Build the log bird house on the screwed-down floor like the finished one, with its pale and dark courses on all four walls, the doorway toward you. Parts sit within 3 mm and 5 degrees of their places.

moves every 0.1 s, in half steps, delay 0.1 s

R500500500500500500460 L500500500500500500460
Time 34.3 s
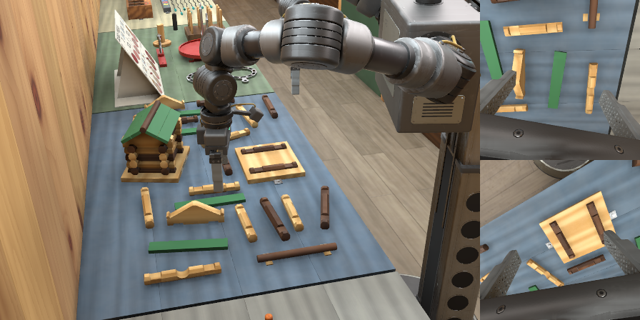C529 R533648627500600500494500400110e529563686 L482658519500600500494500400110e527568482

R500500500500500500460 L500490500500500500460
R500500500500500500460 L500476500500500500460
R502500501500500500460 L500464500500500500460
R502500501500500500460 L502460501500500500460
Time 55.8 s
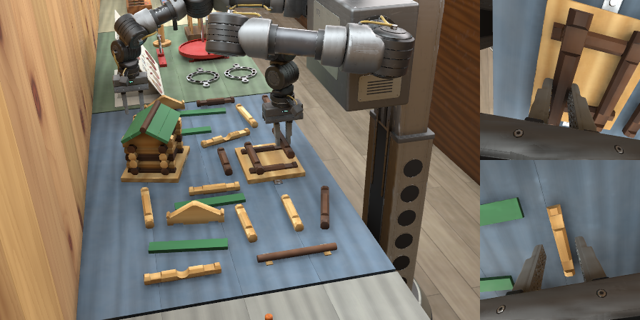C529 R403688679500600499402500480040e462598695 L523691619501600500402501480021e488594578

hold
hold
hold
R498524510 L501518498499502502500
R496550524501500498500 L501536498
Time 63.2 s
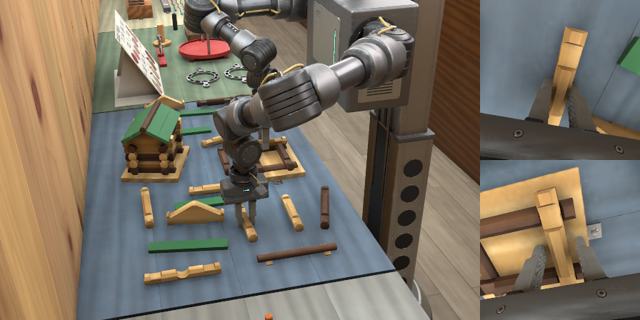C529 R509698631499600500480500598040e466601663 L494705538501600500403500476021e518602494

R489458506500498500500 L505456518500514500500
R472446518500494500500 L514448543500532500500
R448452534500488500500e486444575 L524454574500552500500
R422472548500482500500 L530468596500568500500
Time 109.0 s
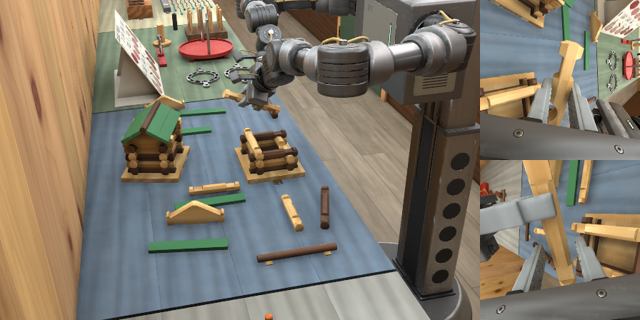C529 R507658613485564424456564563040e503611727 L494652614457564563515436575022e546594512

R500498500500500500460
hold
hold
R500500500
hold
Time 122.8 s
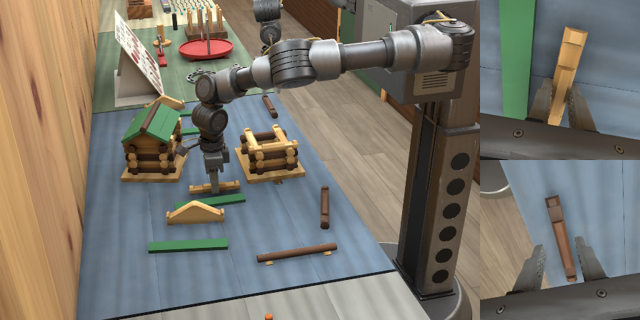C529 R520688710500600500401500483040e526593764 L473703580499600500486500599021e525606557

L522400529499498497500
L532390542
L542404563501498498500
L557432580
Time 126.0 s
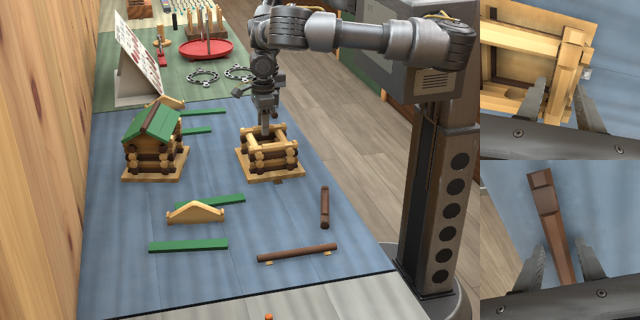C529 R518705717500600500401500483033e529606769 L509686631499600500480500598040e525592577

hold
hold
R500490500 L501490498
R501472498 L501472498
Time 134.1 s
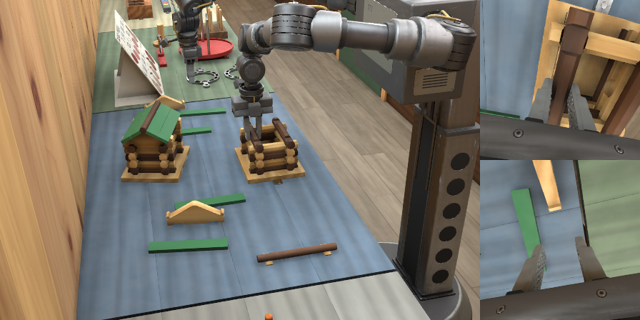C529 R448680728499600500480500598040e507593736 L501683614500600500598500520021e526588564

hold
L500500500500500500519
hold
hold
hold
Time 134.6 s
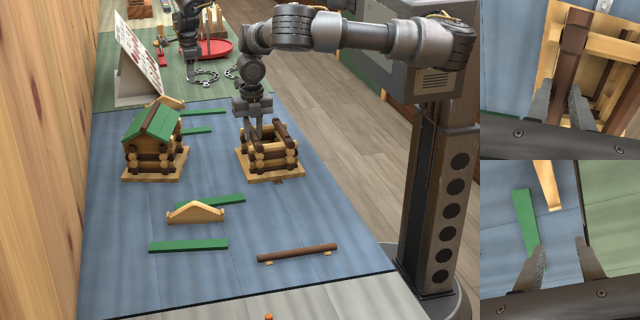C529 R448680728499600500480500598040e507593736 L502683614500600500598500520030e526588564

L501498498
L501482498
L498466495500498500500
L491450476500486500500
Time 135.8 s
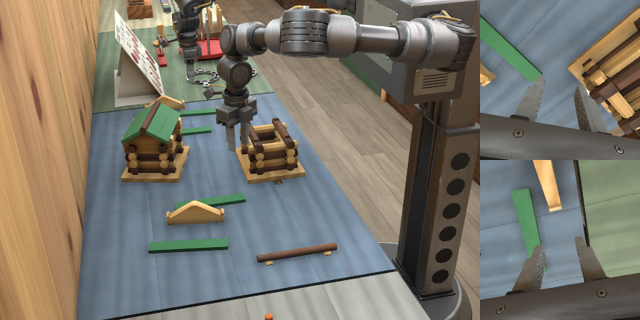C529 R448680728499600500480500598040e507593736 L490675583501600500565499576040e531585543

L459508386500428500500e513510462
L461508391500432500500
L462508398499436502500
L469506421497450501500
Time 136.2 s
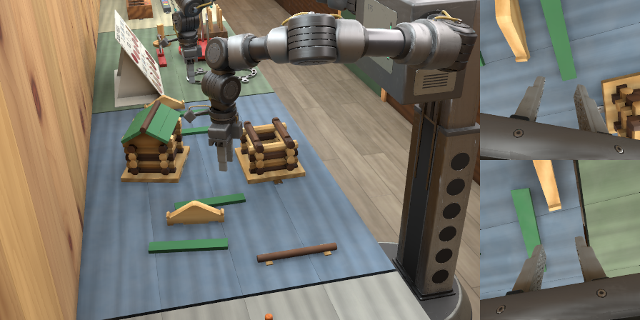C529 R448680728499600500480500598040e507593736 L482676562500600500523499597040e533587535

L479504443498464499500
L490500469500480500500
hold
L499500497
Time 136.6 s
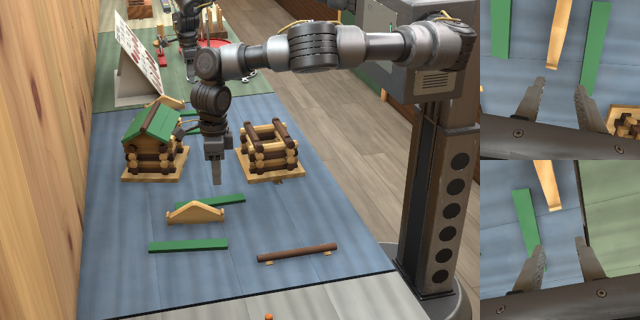C529 R448680728499600500480500598040e507593736 L478677550501600500497500600040e534590533

hold
hold
B504500500
B516500500
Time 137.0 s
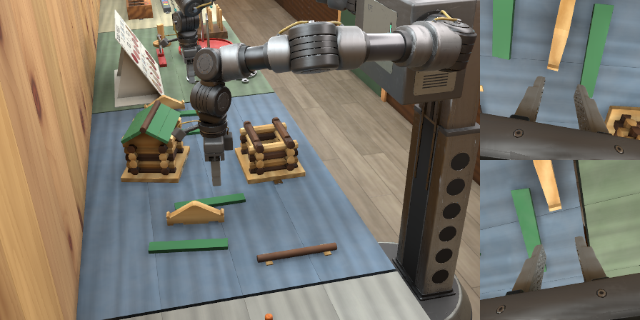C529 R448680728499600500480500598040e507593736 L477677549500600500495500600040e534590533

B532500500
B543500500
B546500500
B540500500
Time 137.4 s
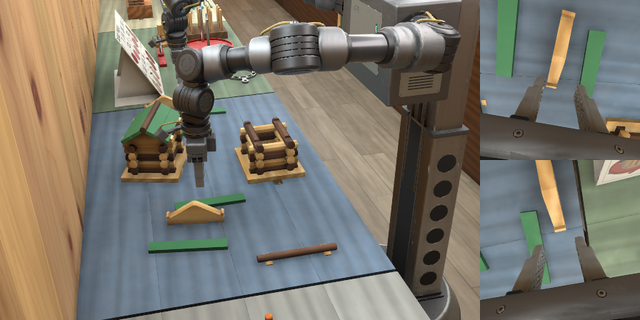C529 R435680726499600500480500598040e496593734 L464677546500600500495500600040e523590530

B527500500
hold
hold
R523488503499500502500
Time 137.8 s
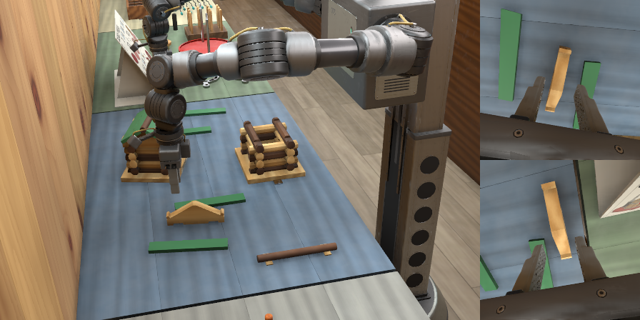C529 R423681724500600501480499598040e485592732 L452679544501600500495500600040e512589528

hold
hold
hold
hold
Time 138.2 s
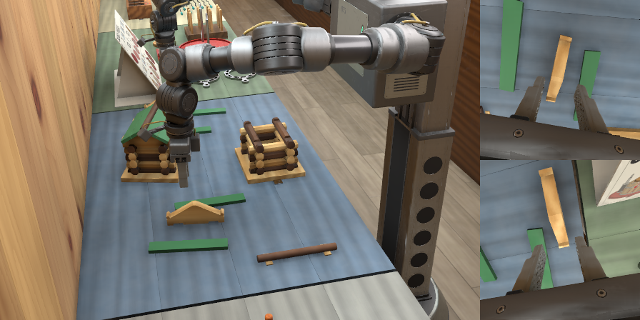C529 R428678725499600500480500598040e486592732 L457676545499600500495500600040e512589528

R492506499
hold
hold
hold
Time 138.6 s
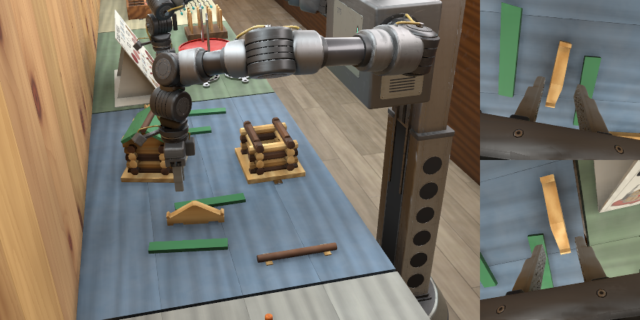C529 R426680724500600500480500598040e485593731 L455677545500600500495500600040e511590528

L496518498
L496532500
L500536500
L503526499
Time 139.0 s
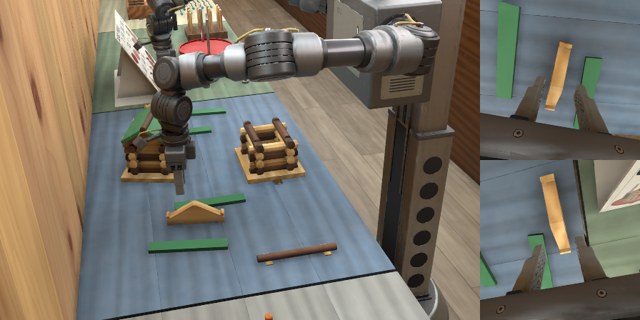C529 R425680724500600500480500598040e485593731 L455680545500600500495500600040e511592528

L503516499
hold
hold
hold
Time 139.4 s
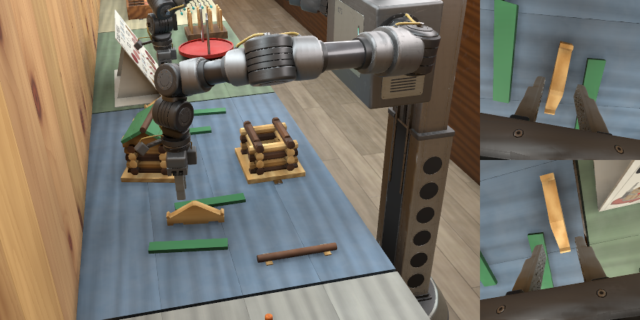C529 R426680724500600500480500598040e485593731 L455684545500600500495500600040e511594529

hold
hold
L511522500
L523548502500502500500
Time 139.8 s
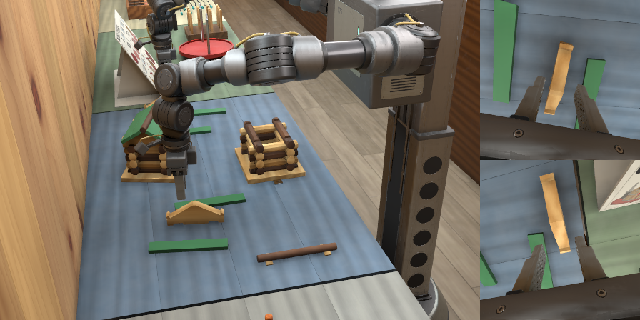C529 R426680724500600500480500598040e485593731 L455684545500600500495500600040e511594529

L534570502
L534574502
L526562501
L515544500
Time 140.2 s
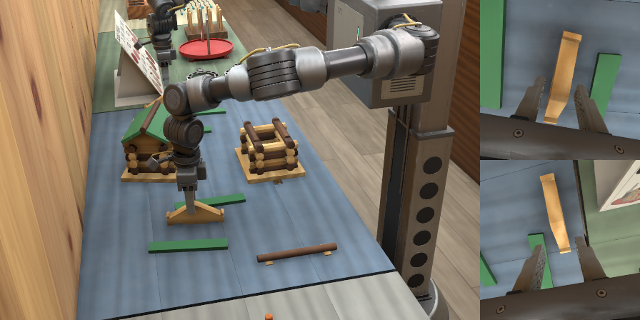C529 R426680724500600500480500598040e485593731 L461697545500600500496500600040e512601524

L506522501
hold
hold
hold
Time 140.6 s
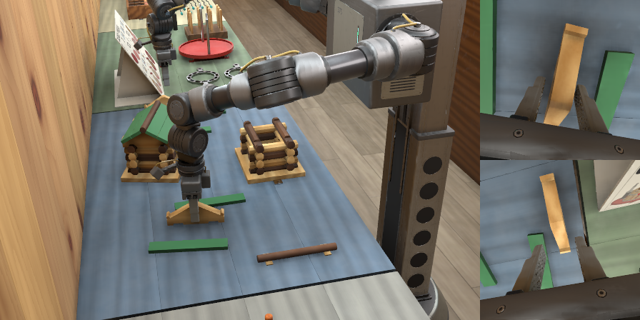C529 R426680724500600500480500598040e485593731 L462701545500600500496500600040e513604523

L500500500499500502460
hold
R500500500
hold
hold
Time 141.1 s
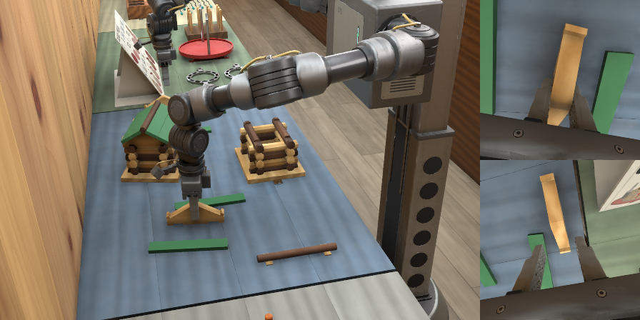C529 R426680724500600500480500598040e485593731 L462701545499600500496500600022e513604523

hold
R496502498 L502488501
R486506496 L502468501
R470512493 L513446515500498500500
R456516491 L534434537501496498500
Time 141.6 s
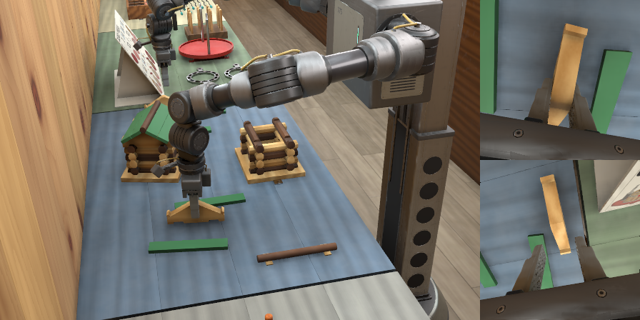C529 R425680724500600500480500598040e484594730 L462699545499600500496500600021e513603522

R452518490 L558434563501496498500
R458516490500500500500 L575438582501494498500e510452491
R470508493 L588444594500492500500e507440505
R486502498 L594446599500492500500e499446517
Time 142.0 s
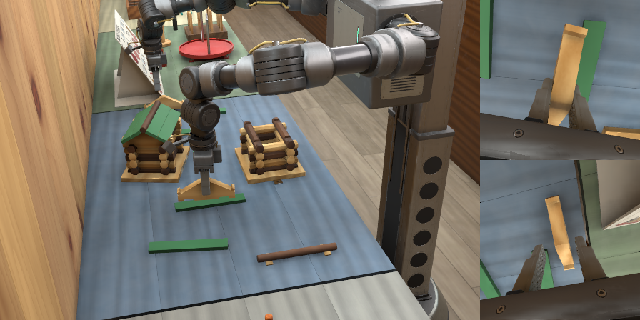C529 R416684722500600500480500598040e479602713 L472687555499600500493500600021e516595519

L595448601501492498500e495440531
L595448601501492498500e491438544
R500502500 L594452599499492497500e487444553
L594452599501492498500e485458559
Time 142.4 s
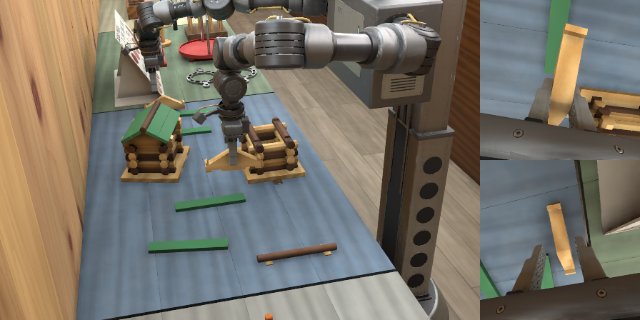C529 R415684722500600500480500598040e478605708 L489677574499600500488500599021e515583524

L592458598501494498500e482464566
L590466597501494498500e479470576
L580476586501494498500e481476577
L560484566501494498500
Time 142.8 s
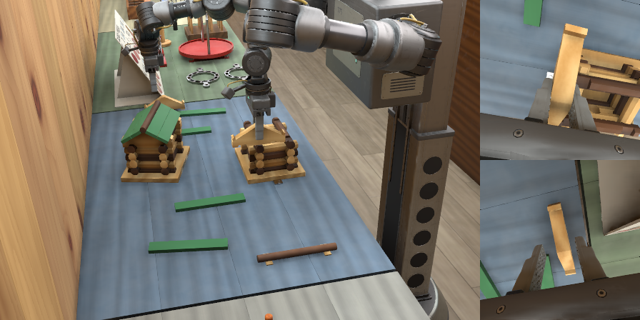C529 R414684722500600500480500598040e478605708 L507669592499600500483500599021e512575537

L540492542
hold
hold
hold
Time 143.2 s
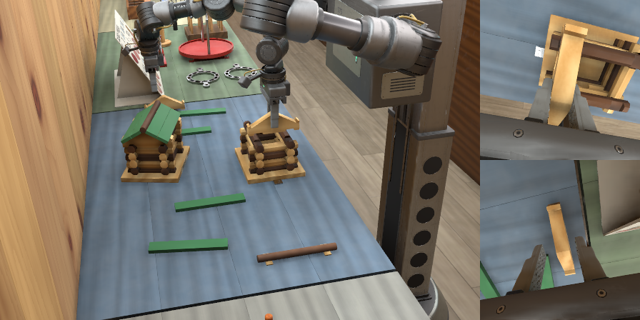C529 R414684722500600500480500598040e478605708 L516666602500600500481500598021e510573546

L502500501
hold
R502504501 L501502503
R512524503 L499516502
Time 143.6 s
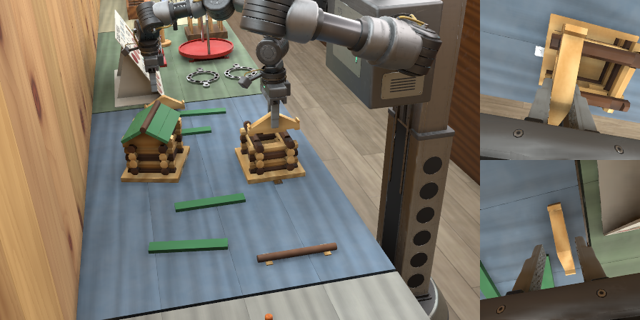C529 R414684722500600500480500598040e478605708 L516667602500600500481500598021e510573546

R524550504 L497534501
R534570506 L499542502
R534574508 L499538502
R527560508 L500528500
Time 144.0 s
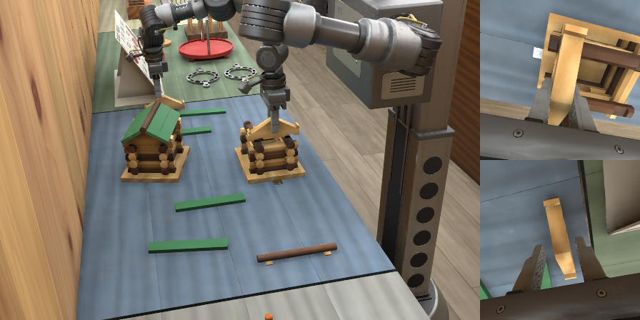C529 R417690722500600500480500598040e479607715 L516671602500600500481500598021e508577547

R514540502 L500520500
R505520498 L501512498
hold
hold
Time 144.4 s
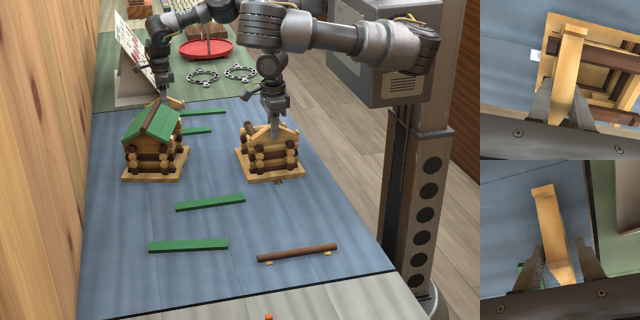C529 R422701723500600500480500598040e481611721 L515676602500600500481500598021e507581548

hold
R502500501500500500460 L500500500498500499531
hold
hold
